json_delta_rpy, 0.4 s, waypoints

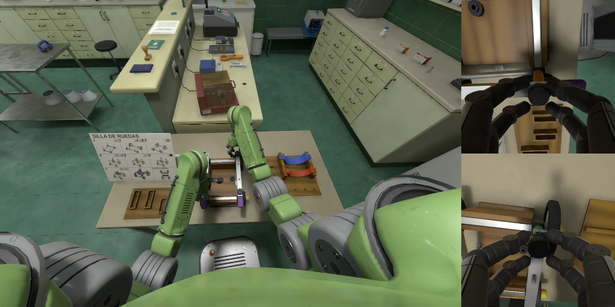R 547 -108 152, 0 0 -100, 4 -100 0, 19, tips 18 -17 146, 18 18 146, -18 18 146, -18 -18 146. L 358 74 151, 0 0 -100, -99 17 0, 19, tips 18 17 147, 18 -18 146, -18 -17 146, -18 18 147. Base. Head -8 56. Camera 103 -10 820, 55 -8 -83, -14 -99 0

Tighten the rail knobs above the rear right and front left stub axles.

{"right": {"position": {"x": -0.3, "y": -0.6, "z": -2.0}, "rotation": {"roll": 0.1, "pitch": 0.1, "yaw": 29.1}, "grip": 0.08, "thumb": {"thumb_x": 0.0, "thumb_y": 4.0, "thumb_z": 0.0}, "index": {"index_x": 0.0, "index_y": -5.0, "index_z": 0.0}, "middle": {"middle_x": 0.0, "middle_y": -4.2, "middle_z": 0.0}, "ring": {"ring_x": 0.0, "ring_y": 4.2, "ring_z": 0.0}}, "left": {"position": {"x": 0.0, "y": -0.3, "z": -0.9}, "rotation": {"roll": -0.1, "pitch": -0.1, "yaw": 28.6}, "grip": 0.08, "thumb": {"thumb_x": 0.0, "thumb_y": -5.0, "thumb_z": 0.0}, "index": {"index_x": 0.0, "index_y": 4.0, "index_z": 0.0}, "middle": {"middle_x": 0.0, "middle_y": 4.2, "middle_z": 0.0}, "ring": {"ring_x": 0.0, "ring_y": -5.2, "ring_z": 0.0}}, "base": {"forward": 0.3, "left": -0.3, "turn_left": 0.0}, "head": {"pan": 0.1, "tilt": 0.0}}
